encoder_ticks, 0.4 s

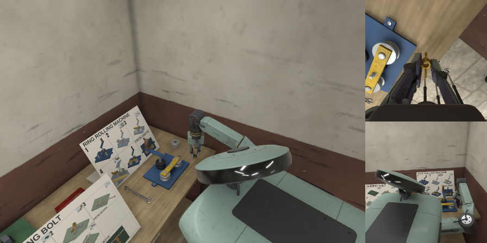R joints 98 105 -72 102 -71 103 -126, 560 -325 943, 0 0 -100, -71 -70 0, 17. Torso joints 571. Base. Camera -46 448 1843, 55 -61 -57, -74 -67 0
3163,3248,1223,3213,1242,3221,616,17,571,0,0,2048

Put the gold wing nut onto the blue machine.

3064,3281,1229,3240,1281,3207,742,0,571,0,0,2048
